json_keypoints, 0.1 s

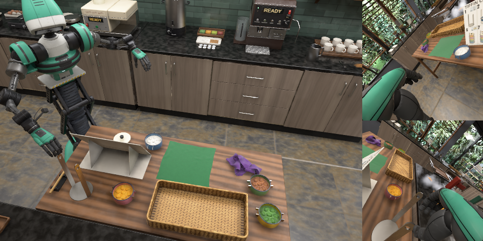R 676 -399 1123, 21 6 -98, 96 18 22, 34, tips 15 22 124, 21 71 126, 3 71 126, -13 72 122, -28 74 109. L 402 404 1135, 18 1 -98, -98 0 -18, 96, tips 15 12 123, 21 -106 124, 4 -106 125, -13 -107 122, -28 -104 102. Base. Camera 1704 -611 2103, -49 55 -67, 74 67 1
{"right": {"points": [650.5, -406.4, 1239.8, 650.1, -404.0, 1116.8, 701.7, -394.2, 1128.6], "thumb": [14.8, 22.3, 124.1], "index": [20.7, 70.9, 125.5], "middle": [3.5, 71.4, 125.6], "ring": [-12.5, 71.7, 121.9], "little": [-27.9, 74.3, 109.3]}, "left": {"points": [380.1, 402.8, 1253.5, 344.7, 404.1, 1125.0, 458.8, 403.8, 1146.0], "thumb": [15.1, 12.1, 123.1], "index": [21.1, -105.7, 124.2], "middle": [4.0, -106.3, 125.3], "ring": [-12.5, -106.9, 121.6], "little": [-28.1, -104.5, 102.2]}, "base": [0.0, 0.0, 0.000]}

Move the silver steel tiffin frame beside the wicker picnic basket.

{"right": {"points": [649.7, -406.9, 1232.3, 649.9, -404.8, 1109.2, 702.0, -395.5, 1121.5], "thumb": [14.9, 21.9, 124.2], "middle": [3.4, 71.6, 125.6], "little": [-27.9, 74.4, 109.2]}, "left": {"points": [379.7, 402.9, 1253.5, 344.4, 404.3, 1125.0, 458.5, 403.9, 1146.0], "thumb": [15.0, 12.0, 123.1], "middle": [3.9, -106.2, 125.3], "ring": [-12.6, -106.9, 121.5], "little": [-28.1, -104.4, 102.2]}, "base": [-0.1, 0.0, 0.000]}
